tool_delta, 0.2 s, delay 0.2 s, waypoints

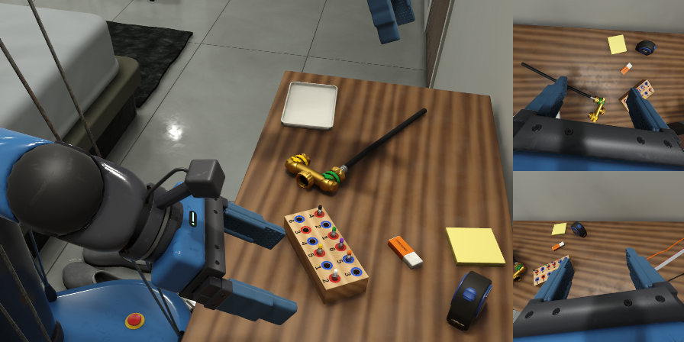R 21 431 359, 83 56 8, 8 3 -100, 83. L 223 377 808, 36 88 -30, -43 -13 -89, 94. Camera 1437, 1 64 77, 100 -1 0

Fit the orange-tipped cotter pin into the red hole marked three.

R492443551516502489447 L500500500
